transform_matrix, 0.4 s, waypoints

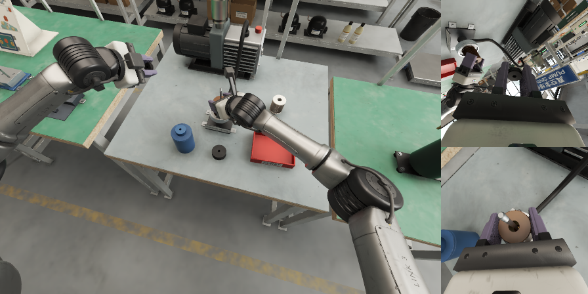R 657 130 111, 55 61 -56, 74 -67 0, 50. L 601 323 261, 76 -23 -60, 64 42 65, 24. Camera 222 16 621, 45 12 -88, 25 -97 0
right matrix: 0.380 0.742 0.552 0.657 0.417 -0.670 0.614 0.130 0.826 -0.003 -0.564 0.111; gripper: 0.050
left matrix: -0.109 0.635 0.765 0.601 0.877 0.424 -0.227 0.323 -0.469 0.646 -0.603 0.261; gripper: 0.024

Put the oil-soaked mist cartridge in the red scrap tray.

right matrix: 0.379 0.742 0.553 0.654 0.416 -0.670 0.615 0.120 0.827 -0.003 -0.562 0.251; gripper: 0.046
left gripper: 0.000
